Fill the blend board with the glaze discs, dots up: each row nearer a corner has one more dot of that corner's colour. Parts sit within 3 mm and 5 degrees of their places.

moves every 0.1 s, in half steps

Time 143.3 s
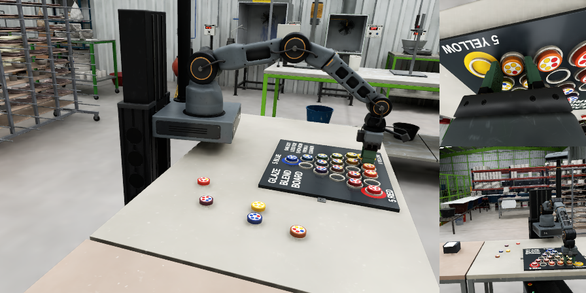C520 R633610524500600500469500405043e561518540

R491470494
R474464486
R453472476
R427484462
R409492450
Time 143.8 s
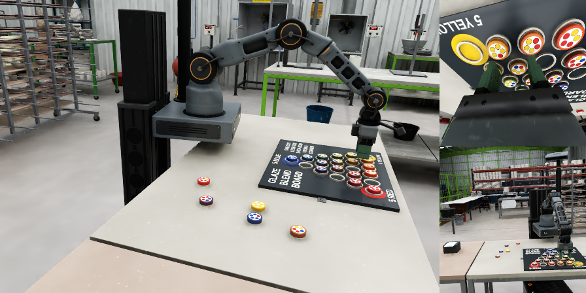C520 R624603519500600500469500405052e556506537

R399498445
R396500444
R397500446
R399500445
R397500446
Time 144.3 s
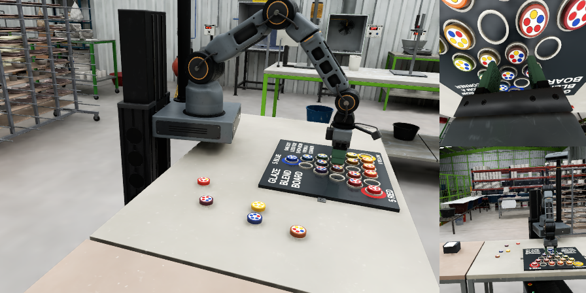C520 R597603505500600500469500405052e544492529

R396500444
R399498445
R399500445
R399500445
R399500445
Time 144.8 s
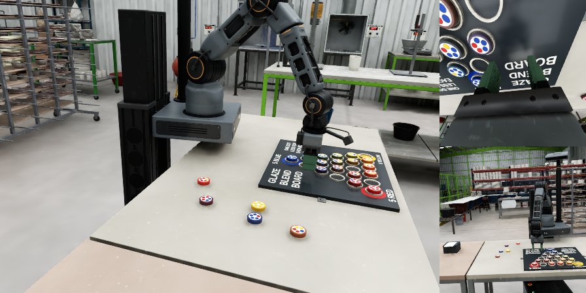C520 R573603492500600500469500405052e532484521

R399500445
R399500445500500500500
R399500445
R399500445
R397500443
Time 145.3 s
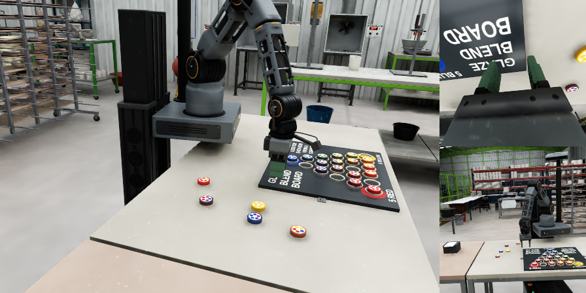C520 R546603478501600501469501405052e518481512

R399500445
R399500445
R399500442
R398500441
R397500443
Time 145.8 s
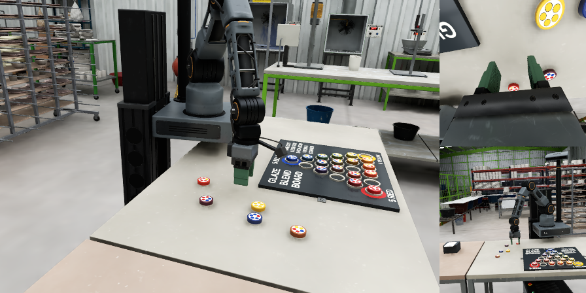C520 R519603463501600501469501405052e503481504

R401504446
R408510448
R426516458
R446518469
R471516481
